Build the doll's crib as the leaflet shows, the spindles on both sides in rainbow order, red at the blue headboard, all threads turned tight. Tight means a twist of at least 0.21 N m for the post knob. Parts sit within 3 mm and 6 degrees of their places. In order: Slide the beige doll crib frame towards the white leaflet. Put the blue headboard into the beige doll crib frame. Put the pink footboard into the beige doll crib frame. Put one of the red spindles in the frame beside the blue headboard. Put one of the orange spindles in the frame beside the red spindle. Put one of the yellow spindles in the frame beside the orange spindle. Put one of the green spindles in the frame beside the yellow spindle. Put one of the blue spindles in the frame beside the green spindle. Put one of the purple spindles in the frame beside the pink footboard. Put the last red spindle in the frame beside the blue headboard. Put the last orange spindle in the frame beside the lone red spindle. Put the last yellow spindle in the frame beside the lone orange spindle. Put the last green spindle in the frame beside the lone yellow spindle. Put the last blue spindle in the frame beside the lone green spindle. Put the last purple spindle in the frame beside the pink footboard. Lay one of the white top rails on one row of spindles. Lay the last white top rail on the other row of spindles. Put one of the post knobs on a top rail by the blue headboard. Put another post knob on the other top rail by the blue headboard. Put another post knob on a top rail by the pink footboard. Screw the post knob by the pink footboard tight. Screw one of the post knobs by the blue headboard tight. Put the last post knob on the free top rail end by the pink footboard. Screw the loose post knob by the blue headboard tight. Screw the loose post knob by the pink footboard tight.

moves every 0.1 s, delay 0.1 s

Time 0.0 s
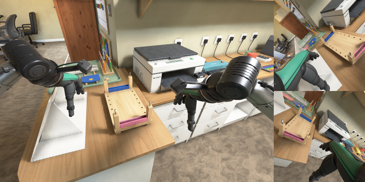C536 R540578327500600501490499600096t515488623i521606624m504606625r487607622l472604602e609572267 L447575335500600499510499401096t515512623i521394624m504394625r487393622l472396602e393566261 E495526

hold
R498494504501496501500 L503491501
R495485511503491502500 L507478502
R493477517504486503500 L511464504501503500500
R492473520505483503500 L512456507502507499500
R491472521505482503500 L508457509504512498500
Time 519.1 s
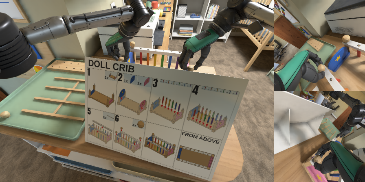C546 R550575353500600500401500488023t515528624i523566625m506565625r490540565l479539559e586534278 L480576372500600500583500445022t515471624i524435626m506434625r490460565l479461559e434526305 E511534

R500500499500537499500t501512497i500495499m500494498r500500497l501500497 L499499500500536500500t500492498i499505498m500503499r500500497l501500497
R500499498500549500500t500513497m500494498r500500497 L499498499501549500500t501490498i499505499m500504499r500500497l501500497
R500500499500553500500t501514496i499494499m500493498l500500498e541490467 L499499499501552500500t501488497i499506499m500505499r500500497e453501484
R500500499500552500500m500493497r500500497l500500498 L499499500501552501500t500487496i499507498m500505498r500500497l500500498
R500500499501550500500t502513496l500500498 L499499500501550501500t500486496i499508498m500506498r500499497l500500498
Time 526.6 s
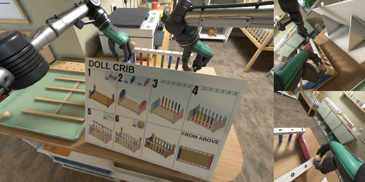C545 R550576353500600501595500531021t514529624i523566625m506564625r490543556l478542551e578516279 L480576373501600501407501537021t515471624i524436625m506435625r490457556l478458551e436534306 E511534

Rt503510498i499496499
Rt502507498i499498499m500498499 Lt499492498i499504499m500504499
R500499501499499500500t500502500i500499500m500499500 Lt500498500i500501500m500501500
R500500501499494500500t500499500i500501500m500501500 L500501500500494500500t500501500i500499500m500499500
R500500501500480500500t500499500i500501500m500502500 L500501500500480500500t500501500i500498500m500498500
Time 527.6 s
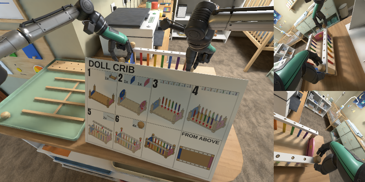C545 R550576353501600499540500592033t514523625i523570625m507570625r490543556l478541551e596515269 L480577372499600500410499456030t514476624i524431625m506430625r490457556l478458551e410534298 E511534

R500501500500449501500r500499504l501497504 L501498500500449498500r500500503e479485487
R500500500500449501500r500498506l500499504 L502499500500450498500t500501500i499499500r500501504l500501504
R500498500500450502500r500499504l500500503 L502497500500450499500r500503504
R501500500500450502500r499500503l500500503 L501499499500451499500r500502505l501501506
R501500501501451502500r500500502 L501499500500451499500r500500504l501500503e517488509
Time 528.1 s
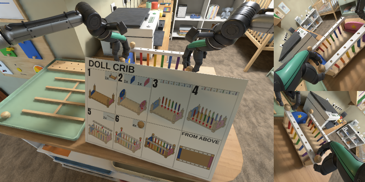C545 R550575353501600499456501590033t515523625i523571625m507571625r490541563l478539557e607522262 L480576372501600500475500403032t514477624i523429625m506429625r490460563l478460557e406528295 E511534

R501500501500451502500r500500502l501500502e498530508 L500500500499451500500t501501500r500499503l500500503
R500500500500451501500r500500502 L500500500499451500500r500500502l500500502
R500500500500450501500 L501500500499449500500
R499500500500448501500r500499501l500500501 L501500500499448500500r500501501e546495517
R499500500500448502500 L500500499499448500500r500500501l501501501
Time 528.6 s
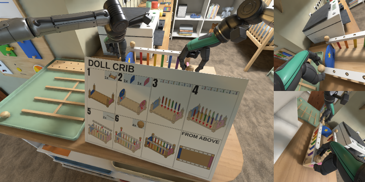C546 R550575353501600500406501533033t515523625i523571625m507571625r490541566l479540559e600533270 L480576372501600500550499414033t515477624i523429625m506429625r490460565l478460559e422524302 E511534

R499500500500451501500 L500500499499451501500
R499500499500466500500 L500501498499466501500
L501500498499484501500
R500499499499497499500
hold
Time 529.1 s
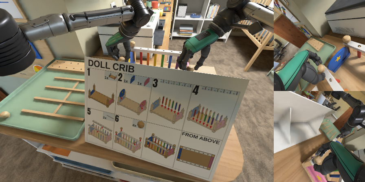C546 R550575353500600500401500486033t515523625i523571625m507571625r490540566l478540560e585534279 L480576372500600500585500447033t515477624i523429625m506429625r490460566l479461560e435524305 E511534

hold
hold
Rt500506500i500496500m500495500 Lt500496500i500504500m500505500
R500499499500501500500 L499499500500501500500
R500499499500502500500t500506500i500496500m500495500 L500499500500502500500t500496500i500504500m500505500
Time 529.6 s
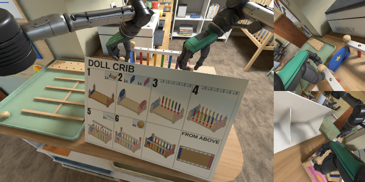C546 R550575353500600500401500486026t515526625i523568625m507567626r490540566l478540560e584534279 L480576372500600500585500447027t515475624i523432625m506433626r490460566l479461560e435524305 E511534

R500499500500502500500t500502499i501500500m500499499 L500499500500502500500t500496500i500504500
R500500500500502500500t501508497i500498499m499497498r500500499l500500499 L500499499500502500500t500498500i500501500m500502499l500500499
R500500500500505500500t502514496i499495499m499494498r500500497l501500497 L500499499500505500500t500494498i500503499m500504498r500500498l500500498
R500500500500520500500t502517495i499494498m500493497e527499485 L500499500500520500500t501488496i499506498m500506497r500500497l500500497e481495495
R499499499500538500500r500500497l501500497 L500499500500538500500t501487496i499507498m500507497r500500497l501500497
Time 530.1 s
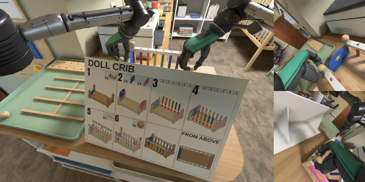C546 R550575353500600500400500499021t515529624i523565625m506564624r490540563l479540557e589534276 L480576372500600500577500437021t516471624i524435625m506435625r490460564l479461558e432524304 E511534

R500499498500549499500i499494499m500494498r500500497 L500499499500549500500t501487497m500508498r500500497
R499499499500552500500i499494499r500500497l500500498e540490468 L499498500501552500500t500486496i499507498r500500497l501499497e454503484
R499499499501552500500r500500497l500500498 L499498500501552500500m500508497r500500497
R500500499501551500500i499494498r500501497l500501498 L499499500501551500500r500500497l500500498
R500500500500550500500 L499499500501549500500t500487496i499506498m500507497r500499497l500500498e472506486
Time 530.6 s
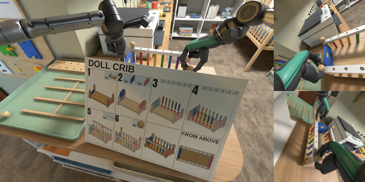C546 R550575353500600500441500581021t514529624i524565625m506565625r490540559l479540553e607529263 L480576372499600500492500400020t516471624i523436625m506436625r490460559l479461554e411526297 E511534

R500500500500549499500m500493498r500501498l500501498 L499499501501548500500
R500500500500549499500 L499499501500548500500
R500500500500550499500e486482510 L499499501500549500500r499499498l500499499
R500500500500551499500r499501499l500501499 L499499501500549500500
R500500501500551498500e472485521 L499500501500549500500t499485496r500499499l500499499
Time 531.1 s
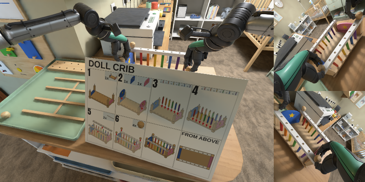C545 R550576353499600500514501599021t514530624i524565625m506565625r490541557l478541552e603520264 L480576372499600500425499433020t517471624i523436625m506436625r490458557l479459552e406531295 E511534

R500500501500551498500 L499500501500550500500
R501500501500552498500t502515496i499493498r500502499 L499501501500551500500r500498499l500499499
R501500500499551498500e458497526 L500501501499550500500
R501500500499546498500 L501501500499546500500t497487496
R501499500499541499500 L501501500499541501500
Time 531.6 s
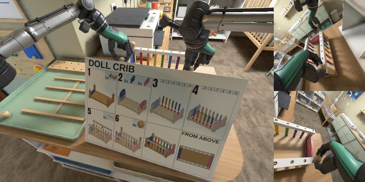C545 R550576353500600500584500555021t515529624i524565625m506564625r490543556l478542551e586517276 L480576373500600501401500512020t517470624i524435625m506435625r490457556l478458551e424535303 E511534

R501500500499529499500 L501502499499529501500
R501500500499514499500 L501501498499514501500
Rt501514496i499495499m500495498
hold
R501500500500500500500 L501501499
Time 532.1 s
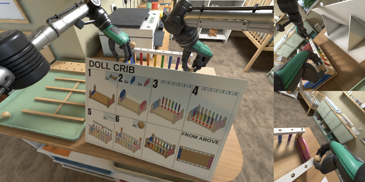C545 R550576353500600500595500531021t515529624i524565625m506564625r490543556l478542551e579519279 L480576373501600501407500537020t515470624i523435624m506435625r490456556l478458551e436534306 E511534

Rt501509498i499497499m500497499 Lt499491497i500504499m500505498
R501500500500499500500t500502500i500499500m500499500 Lt500498500i500501500m500501500
R501500500500494500500t500499500i500501500m500501500 L501501500500494500500t501500500i500499500m500499500
R501500500500480500500t500499500i500502500m500502500e517494491 L500501500500480500500t500501500i500498500m500498500e462503494
R501500500500467500500t500499500i500502500m500503500 L500500501500467499500t500501500i500497500m500497500
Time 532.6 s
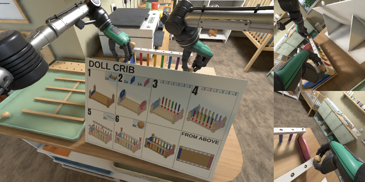C545 R550576353500600500591500541025t515526624i524566625m507566625r490543556l478542551e582518278 L480577373499600501404499527024t515473624i524434625m506434625r490456556l478458551e430535305 E511534

R500499500500457500500t500499500i500503500m500503500 L499498500500457499500t500501500i500497500m500497500
R500499499500451501500t500498499m500503500e540498476 L500497500500451498500t500502500i500497500e448496480
R500499499500448501500i500501500 L500497499500449498500
R501499499501448501500t500498500m500502500r500499502l500499501 L501498499500449498500t500502500m500498500r500501502l500501501
R500499500501449502500i500501500r500496504l500500503e532511476 L501497500501450498500t500502500r500502506l501502505
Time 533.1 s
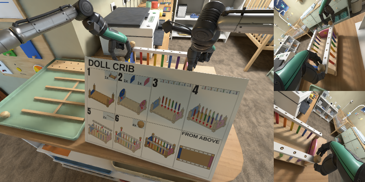C546 R550575353501600499532500595031t515524624i524569625m507570625r490543556l478542551e599518267 L480576372499600499414499448030t515475624i524430625m506431625r490457556l478459551e408532296 E511534

R500499500500450502500r500499505l500499503 L501498500500451498500r500501504l500501504
R499498500500450501500r500499503l501498506 L501498499500452498500r500502506l501501506
R500500500501451501500r500501504 L501500499500452499500t500501500
R500499501501451502500i500501500l500500503 L501499500500451500500l501501504e517488509
R501499501500451502500r500500503l500500502e498519505 L501499501500451500500r500500502l500500502
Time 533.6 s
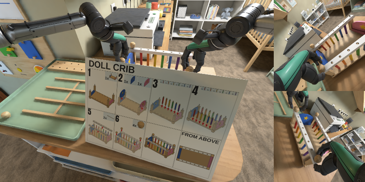C546 R550575353501600499443501582033t515523624i524570625m507570625r490541563l478540558e607526262 L480576372501600500490500400032t515477624i524430625m506429625r490460564l479461559e408525296 E511534

R500499501500450502500r500500502 L501500500499451500500r500500502l500500501
R499498501501449501500 L501499500499450500500
R499500500500448501500r500499501 L500500500499448500500m501500500e545493516
R499500500500449501500r500499501 L500500500499448500500
R499499500500451501500 L500500499499450500500
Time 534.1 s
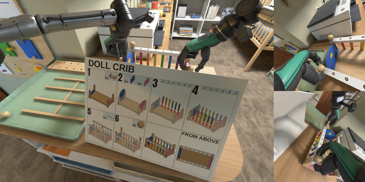C546 R550576354501600500402501518033t515523624i524571625m507570625r490540565l478539559e595534273 L480576373501600501563500423032t515477624i524430625m507429625r490460566l479461560e426522303 E511534

R499499499500464501500 L501501498499464500500
R499499499500482500500 L500500498499482501500
hold
hold
hold
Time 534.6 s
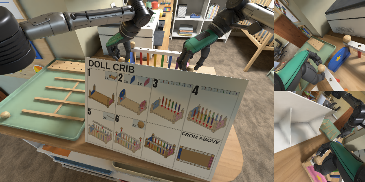C545 R550576353500600500401500486033t515523624i524571625m507570625r490540566l478539559e584534279 L480576372500600500585500447032t515477624i524430625m507429625r490460566l479461560e435523305 E511534

hold
R499500501500501500500t500501500m500499500 L500500501500501500500i500499500m500501500
Rt500505500i500497500m500495500 Lt500496500i500503500m500505500
R500499499500502500500 L500499500500502500500
R500499499500502500500t500504500i500497500m500495500 Lt500496500m500505500
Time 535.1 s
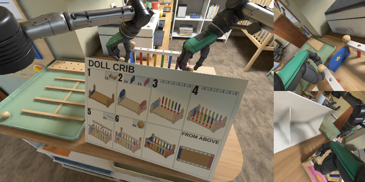C546 R550575353500600500401500488026t515527624i524568625m507566625r490540566l478539559e584534279 L480576372500600500584500445026t515474624i524433625m507433625r490460566l479461560e435523305 E511534

R500500500500502500500t500499500i500497500 L500500499500502500500t500497500i500503501m499500500
R500500500500505500500i500497501m499500500 L500500499500505500500m500499500
R500500500500520500500t501503499i500501500m500499499e527498486 L500500500500520500500t500499500i500499500m500502499
R501500499500538499500t501508499i500500499m500497499r500500499l501500499 L500499500500538500500t500495499i499501499m500505499r500500498l500500499e465495492
R501499498500549499500t501510498i499498499m500495499r500500497l501500497 L500498499501549500500t500493498i499502499m500506499r500500497l501500497
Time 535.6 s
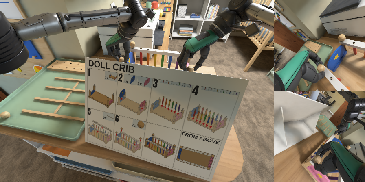C546 R550576353501600500403501523023t515528624i524567625m506565625r490540565l479539559e594533273 L480576372500600499560500420023t516472624i523434625m506434625r490460565l479461559e428523303 E511534

R500498498500552500500t501510498i499496499m500494498 L499498499501552500500t500491497i500503499r500500497
R499499499501552501500t502510497i499495499m500493497r500500497l501500497e530484472 L499499499501551500500t500490497i500503499m500506498r500500497l501500497e459504484
R499499499501550500500t502512497i499494499m500492497r500500497 L499499500501549501500t500489497i500504499m500507497r500500497
R500499499501549500500t502514496m499491497l500500498 L499499500501548500500t499487496i499504499m499508497r500500497l500500498
R500499500500548500500t503515496i499494499r500500497l500500498 L499499501501548500500t499486496r500500497l500500498
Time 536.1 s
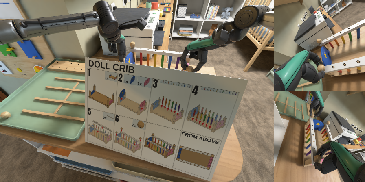C545 R550576353500600500454501589021t514530624i523566625m506564625r490540560l479540555e607526262 L480577372500600500478499402021t517471623i523436624m506435625r490460560l479461555e409525296 E511534

R499499500500549500500l500500498 L499499501500548500500l500500498
R499500500500550499500t502514496r500501497l500501498e486480509 L498499502501549500500t499485496i500505499m500509497r500499498l500499498
R500500500501551499500t502512497i500495498m500493497l500501498 L498499502501550500500l500499498
R500500501501551498500t502511497e473484520 L498500502500550500500e512513508
R500500501500551499500t501510498i499496499r499501499l500501499 L499500502500550500500t498486496m500508497r499499499l500499499
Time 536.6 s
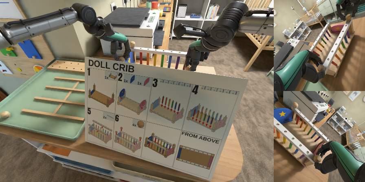C546 R550576353499600500529500596021t515529624i524566625m506564625r490541557l479541552e600517266 L480576372499600500416499446020t517470624i524436625m506435626r491459558l479460552e407531296 E511534

R500499501500552499500t501511497 L500501502500551500500
R500499501499551499500t501512497i499495499r500502499e460496524 L501501501500550500500t497488497i499504499m500507497r499499499l500499499
R500499501499546498500i500496499m500494498 L501501500499546500500t496489497r500499499
R500499501499541498500 L501502500499541501500i499503499
R500499500500531499500 L501502500499531501500t496490497m500506497r500499499
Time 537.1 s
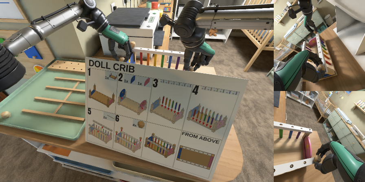C546 R550576353500600500592500539021t514529624i524565625m506564625r490543556l478541551e582516277 L480576373500600501404500529020t517471624i524436625m506435625r490458556l478458551e429534305 E511534

R501500500500516499500t502511497i499497499m500495498 L501502499500516501500
Rt503510497 L501501499500505500500t497489497m500507498
Rt502506499i499499500m500497499 Lt497486496i499504499m500507498
Rt502508498m500496498 Lt498485496m500508497
Rt501506499m500497499 Lt498489497i500503499m500507497
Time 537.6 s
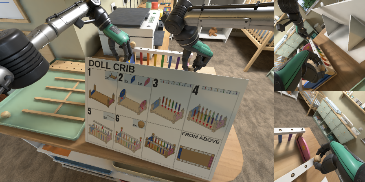C546 R550576353500600500595500532022t515528624i523566625m506564625r490543556l478541551e579517279 L480576372501600501407500537020t516471624i523436624m506435625r490457556l478458551e436534306 E511534

Rt500502500i500499500m500499500 Lt500496499i500501500m500502499
R501499501500496500500t500500499i500500499m500501500 L502501500499498501500t500501500i500499500m500499500
R501500501500481500500t500499500i500501500m500502500e516493491 L502501500499490500500t500501500i500498500m500498500
R500500500500464501500t500499500i500502500m500502500 L502500500500484500500t500502500i500498500m500498500e470500495
R500499499500454501500t500499500i500503500m500503500 L500499500500487499500t500501500i500497500m500497500
R500499499500451501500t500498500i500503500m500503500 Lt500502500m500497500
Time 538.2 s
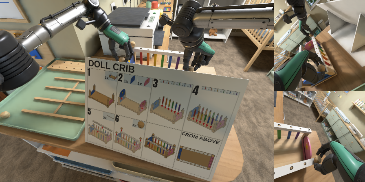C546 R550576353500600500575500567027t514525624i523568625m506566625r490543556l478541551e589515274 L480576372500600500403500522027t516474624i523433625m506432625r490457556l478458551e429534305 E511534

R500499500500450501500i500501500m500504500r500499502l500499501e537502476 Li500499500
R500500500500450501500i500501500r500497503l500499504
R499499500501450501500r500498506l500499503
R499499499501454501500t501499500r500499504l501499505
R500498500501470501500i500501501l501499504 Li500499500m500499500r500500503l500501503
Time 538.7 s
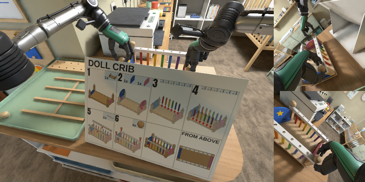C546 R549575353501600500500500600032t515523624i523570625m506570625r490540562l478540555e604519263 L480576372501600500402501522030t516476624i523432624m506430625r490457556l478458551e428534305 E511534

R500499500501487501500r500500502l501499504 Lt500501500i500498501r500501504
Rr500500502l500500502 Lt499501500r500502507l501502506
Rr500500502
Rr500500502l500500501 Li500499500r500499503l500500503
Lt500501500r500500502l500500502
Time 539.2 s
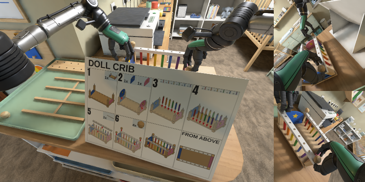C546 R549575353500600501489500599033t515523624i523571626m506570625r490540565l479539559e606520262 L480576372501600500402501522032t515476624i524430625m506429625r490459563l479461557e428534305 E511534

Rr500500502 Lr500500502l500500502
R499500499
Lr500501501
R500500499 Lr500501501
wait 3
Rt500506500i500494500m501495500 Lt500496500i500505500m500505500
R500499499499501500500t500511500m501490500 L500500499500501500500
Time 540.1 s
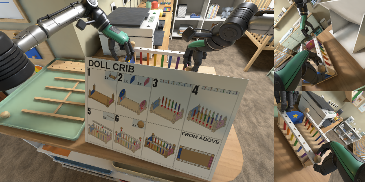C546 R549575353500600500489500599030t515524624i523569626m506569625r490540566l479539560e606520262 L480576372500600500402501522031t515476624i524430625m506430625r490460566l478461559e428534305 E511534

R500499499499502500500t500505500i500493500m500495500e498496501 L500500499500502500500t500496500i500505500m500505500
R499499500500502500500t500500499i500497500m500499500e498494500 L500500500500502500500t500496500i500504500m500504500
R499500500500502500500t501514495i499491497m499493496r500500498l500500499e498497501 L500499500500502500500t501492498i500504499m500503498r500500499
Rt503529489i498486495m499487494r500500497l501500497 Lt502479494i499509497m500509496r500500497l501500498
R500500499500501500500m499487494 L500500499500499500500t503469488i498514495m499513494
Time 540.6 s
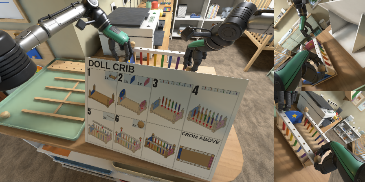C546 R549576353500600500492500600020t515529624i524564625m506565625r491540565l479539559e605519263 L480576372501600500403501524021t515472624i524436625m506436624r490460565l479461559e429534305 E511534

Ri498487495r500500497l501500497 L501499499500497500500t503472489r500500497l501500497
Rm500487495r500500497 Lt503472489i498514495m500513495r500500497
Rr500500497l500500498 Lt503474491i498513496m500512496r500500497l501500498
Ri498487496r500500497l500500498 Lt503476492i498512496m500511496r500500497l500500498
Rt504526491m500488495l500500498 Lt502478493i498510497m500510497l500500498
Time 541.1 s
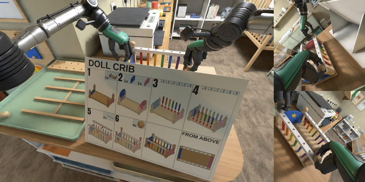C546 R549575353500600500492500600020t514530624i524564625m506565625r491540560l479539555e605519262 L480576372500600500402500522019t515471624i524437625m506437625r490460560l479461555e428534304 E511534

Rt504525491r499501497l500501498 Lt502481494i498509497m500508497r500499497l500500498
R500499500500508500500 Lt502484496i498507498m500506498l500499498
R500499500500521500500 Lt502486496i499506498m500505498l500499498
R499499501500531499500t504524492i498488496r500501499l500501498 Lt502486496r500499499
R499499501500535499500 Lt502486496l500499499
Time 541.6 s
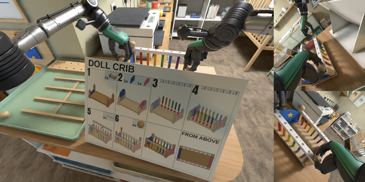C546 R549575353500600500510500599020t515529624i524564625m506565625r490540558l479540553e602518265 L480576372500600500402500522020t515472624i524437625m506437625r490459557l479460552e428534305 E511534

R499499501500536499500t504527490i498486495m499487495r500501499l500501499e475492518 Lr499499499
R499499502500536499500t505530488i498485495m499486494r500501499 Lt502484496r499499499l500499499
R499499501500529499500t505533486i497484494m499485493r500502499 Lt502483495m500506498
R499499501501516500500 Li498507498r500498499
hold
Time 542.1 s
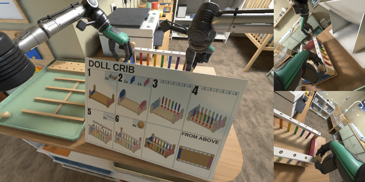C545 R549576354500600500562500578019t513530624i523563625m505565625r490543556l478542551e592516272 L481576372501600500402501522020t515472624i524437625m506437625r490458556l478458551e428534305 E511534

Rt507532487
Lt502483495
Rt505524491i499489496m501488495
R499499500499499500500t502508498i500496499m500496499
Rt500499500i500501500m500501500
R499500500500498500500i499501500
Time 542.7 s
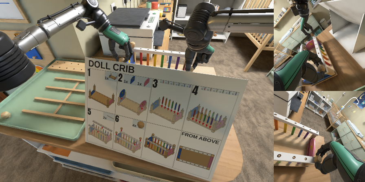C545 R549576354500600500562500578021t513529624i524564625m505565625r490543556l478542551e592516272 L480576372500600500402500522020t515472624i523437625m506437625r490457556l478458551e428534305 E511534

Rt500499500i499502500m500501500
R500500499500498500500t500498500i500502500m500501500
R500500499500496500500t500494500i500505500m500504500r500499501l500499501
R500500499500485500500t501495500m501505499r500499502l501498503e510499493
R501500499500473500500t502497500i500503500r500498506l501498505
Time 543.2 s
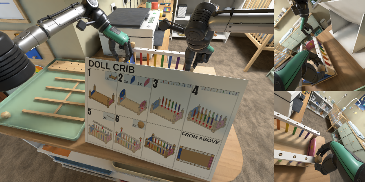C545 R549576354500600500558500582030t513524624i523569625m505570625r490542557l478541552e594516271 L481576372501600500402501522020t515472624i524437625m506437625r490457556l478458551e428534305 E511534

R502499499500466500500m501500500r500499504
R501499498500464501500e523505483
R500499498500463501500r500500502l500500502
R501499499500466501500
R501499499501478501500r500500502l500500502
